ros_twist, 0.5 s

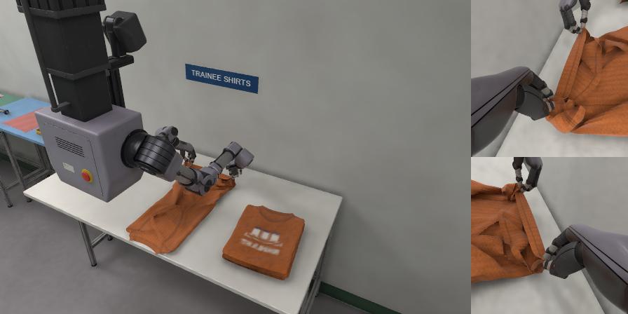R 654 -147 868, 5 6 -100, 66 75 8, 0, tips 15 41 123, 21 56 125, 5 57 125, -11 51 122, -29 52 110. L 646 135 868, 6 -6 -100, -73 68 -8, 0, tips 16 -47 121, 22 -59 127, 5 -57 126, -11 -50 122, -29 -52 109. Base. Camera -600 -861 1900, 74 41 -53, 50 -87 2

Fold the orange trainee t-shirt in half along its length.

right_twist: {linear: {x: 0.000, y: 0.000, z: 0.000}, angular: {x: 0.00, y: 0.00, z: 0.00}}
right_gripper: {position: 0.000}
right_thumb: {thumb_x: 0.000, thumb_y: 0.000, thumb_z: 0.000}
right_index: {index_x: 0.000, index_y: 0.000, index_z: 0.000}
right_middle: {middle_x: 0.000, middle_y: 0.000, middle_z: 0.000}
right_ring: {ring_x: 0.000, ring_y: 0.000, ring_z: 0.000}
right_little: {little_x: 0.000, little_y: 0.000, little_z: 0.000}
left_twist: {linear: {x: 0.000, y: 0.000, z: 0.000}, angular: {x: 0.00, y: 0.00, z: 0.00}}
left_gripper: {position: 0.000}
left_thumb: {thumb_x: 0.000, thumb_y: 0.000, thumb_z: 0.000}
left_index: {index_x: 0.000, index_y: 0.000, index_z: 0.000}
left_middle: {middle_x: 0.000, middle_y: 0.000, middle_z: 0.000}
left_ring: {ring_x: 0.000, ring_y: 0.000, ring_z: 0.000}
left_little: {little_x: 0.000, little_y: 0.000, little_z: 0.000}
cmd_vel: {linear: {x: 0.104, y: 0.005}, angular: {z: 0.000}}
